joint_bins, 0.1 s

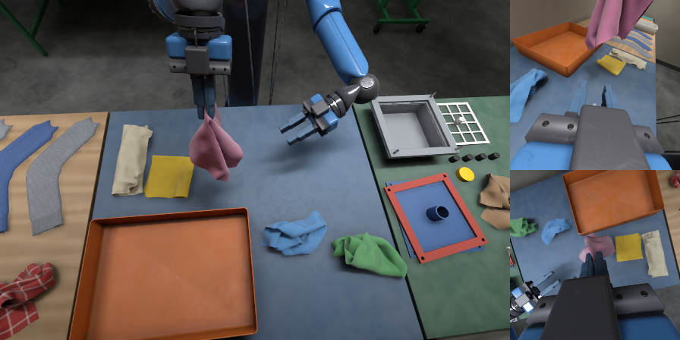R joints -28 6 129 -14 -109 21, 470 -62 347, 47 0 -88, -1 -100 0, 6. L joints 23 -14 95 71 -82 -97, 412 128 179, 43 -83 -34, -89 -46 0, 31. Torso joints 840. Base. Camera 738 10 704, -39 5 -92, 0 100 6

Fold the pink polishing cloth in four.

128 128 128 128 128 128 0 128 128 128 128 128 128 84 128 128 128 128
